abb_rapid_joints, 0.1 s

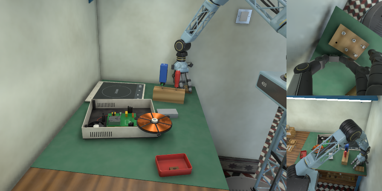R joints 64 52 11 98 -17 32 -154, 447 -568 29, -1 0 -100, -37 93 0, 29, tips 0 -28 176, 30 108 169, 0 25 177, -30 110 169. Torso joints 562. Base. Camera 685 741 557, 0 -90 -43, -100 -2 4
MoveAbsJ [63.7,51.8,11.1,98.2,-17.1,31.9,-153.9], vmax, fine, tool0;
g_MoveTo 29.4;
Set_thumb [0.0,-28.1,175.6];
Set_index [30.3,107.5,169.3];
Set_middle [0.0,24.6,177.5];
Set_ring [-30.3,109.7,169.1];
Set_torso [561.6];
Set_base [0.0,0.0,0.0];

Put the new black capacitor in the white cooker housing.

MoveAbsJ [63.8,50.9,11.4,98.3,-16.9,32.7,-153.9], vmax, fine, tool0;
g_MoveTo 14.4;
Set_thumb [0.0,-24.6,174.6];
Set_index [30.3,105.5,170.9];
Set_middle [0.0,20.0,176.2];
Set_ring [-30.3,113.4,166.0];
